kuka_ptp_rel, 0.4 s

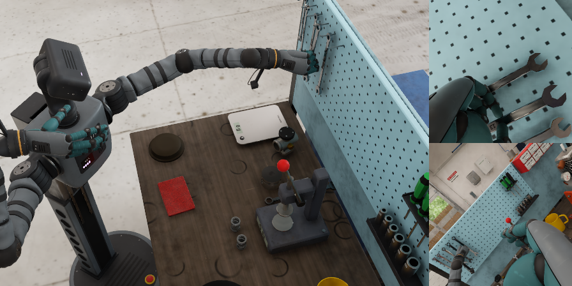R joints 111 54 -20 115 107 -87 121, 259 -93 637, 6 98 -18, 100 -7 -4, 96, tips 15 -12 123, 21 106 124, 4 106 125, -13 107 122, -28 104 102. L joints 101 64 -76 66 31 -51 -35, 575 596 438, 23 95 -21, -97 24 2, 3, tips 18 -33 107, 19 -57 108, 7 -45 63, -10 -43 56, -22 -41 51. Torso joints 808. Camera 921 -593 1481, -33 54 -77, 86 50 -2

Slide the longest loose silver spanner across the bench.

L: PTP_REL {A1 -0.03, A2 0.00, A3 -0.01, A4 -0.04, A5 0.00, A6 0.05, A7 0.01}
L: GRIP(12.7)
L: SET_thumb({thumb_x -0.1, thumb_y 6.3, thumb_z 0.1})
L: SET_index({index_x -1.0, index_y -9.4, index_z 0.2})
L: SET_middle({middle_x 0.0, middle_y 1.9, middle_z 6.0})
L: SET_ring({ring_x 0.1, ring_y 1.4, ring_z 3.7})
L: SET_little({little_x 0.4, little_y 2.3, little_z 3.4})
